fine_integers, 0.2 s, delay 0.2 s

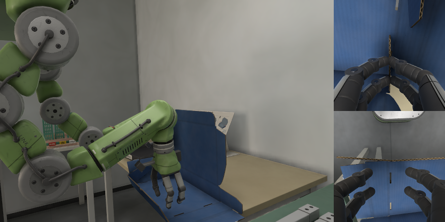R 376 -168 81, 11 11 -99, 2 99 11, 52, tips 18 -34 147, 18 34 147, -18 34 147, -18 -34 146. L 544 144 62, 11 0 -99, -4 100 0, 0, tips 18 4 146, 18 -7 148, -18 -3 146, -18 8 146. Base. Camera 58 -738 388, 49 87 -7, 87 -50 -4
37554,-16778,8104,460,30263,1702,5236,1850,-3433,14660,1842,3402,14651,-1842,3376,14651,-1842,-3362,14642,54424,14362,6159,-572,30323,17,0,1844,389,14616,1842,-715,14755,-1842,-327,14590,-1842,815,14648,0,0,0

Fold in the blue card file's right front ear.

37179,-17306,8200,450,30200,1715,5267,1850,-3448,14663,1842,3449,14649,-1842,3426,14650,-1842,-3426,14644,54324,14302,6195,-586,30357,38,0,1845,-209,14315,1842,583,14156,-1842,566,14198,-1842,-138,14246,4,-1,1
